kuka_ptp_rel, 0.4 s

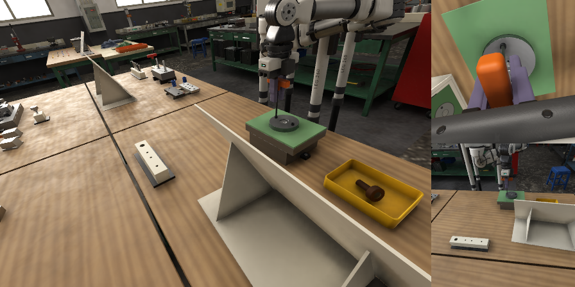R joints -104 104 74 128 -110 -94 -106, 522 219 166, 0 1 -100, -98 18 0, 17. Torso joints 628. Base. Camera 1045 574 429, -49 -66 -56, -75 65 -11

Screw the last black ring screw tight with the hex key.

PTP_REL {A1 1.43, A2 -4.30, A3 -1.64, A4 -0.04, A5 2.15, A6 -4.18, A7 30.16}
GRIP(0.0)
SET_torso({t1 1.4})
